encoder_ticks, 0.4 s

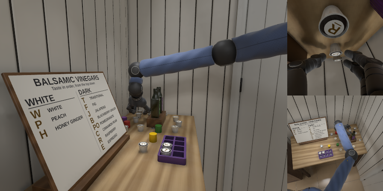R joints 83 17 -95 56 -75 -50 98, 1103 -276 876, 50 -55 -67, 83 53 18, 49, tips 0 -37 177, 15 35 178, -15 35 178. Torso joints 695. Base. Camera 336 425 1145, 71 -69 -15, -70 -72 0
2989,2247,963,2682,1191,1482,3166,49,0,-37,177,15,35,178,-15,35,178,695,0,0,2048

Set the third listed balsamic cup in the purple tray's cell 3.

2987,2246,961,2678,1199,1482,3161,43,0,-33,176,15,32,178,-15,31,178,695,0,0,2048
